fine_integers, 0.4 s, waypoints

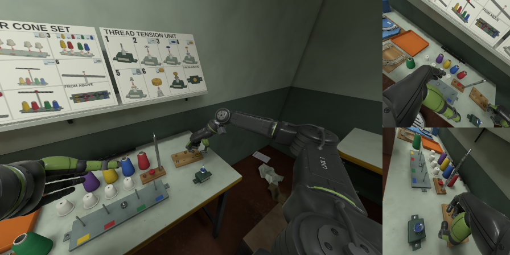R 471 -345 895, -7 11 -99, 65 76 4, 12, tips 17 28 106, 17 67 108, 6 43 74, -10 40 66, -21 39 60. L 377 6 1105, 33 -74 -58, -72 -60 36, 96, tips 15 12 123, 21 -106 124, 4 -106 125, -13 -107 122, -28 -104 102. Base. Camera 95 -53 1321, 71 -49 -50, -57 -82 0
47075,-34525,89517,-10497,-28442,-1179,1241,1746,2750,10634,1731,6680,10821,634,4303,7433,-1010,3995,6639,-2146,3924,5983,37651,575,110521,21874,-7938,8307,9600,1502,1199,12309,2112,-10565,12424,397,-10618,12530,-1256,-10692,12154,-2816,-10437,10222,0,0,0

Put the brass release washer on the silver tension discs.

58668,-35640,85713,-10699,-28777,-1140,1214,1773,2764,10632,1729,6688,10832,633,4311,7455,-1012,3997,6654,-2118,3929,5998,37701,572,110499,21866,-7952,8315,9600,1500,1195,12310,2112,-10562,12425,397,-10615,12531,-1257,-10692,12153,-2817,-10436,10223,2,0,-1
